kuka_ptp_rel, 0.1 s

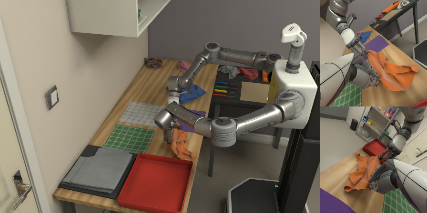R joints 84 41 -86 93 108 -42 -29, 651 7 103, 0 0 -100, 4 100 0, 0, tips 19 50 133, 26 63 135, 6 58 135, -11 56 131. L joints 74 58 -76 91 120 -56 -56, 656 186 103, -1 0 -100, 4 100 0, 0, tips 17 -42 136, 25 -53 135, 5 -50 135, -11 -52 132. Torso joints 677. Base. Camera 493 1594 1195, 13 -84 -53, -99 -15 0

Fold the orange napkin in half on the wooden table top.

R: PTP_REL {A1 0.08, A2 -0.03, A3 0.08, A4 -0.06, A5 0.06, A6 -0.11, A7 0.01}
R: GRIP(0.1)
L: PTP_REL {A1 0.05, A2 0.05, A3 0.07, A4 -0.04, A5 0.07, A6 -0.13, A7 -0.03}
L: GRIP(0.5)
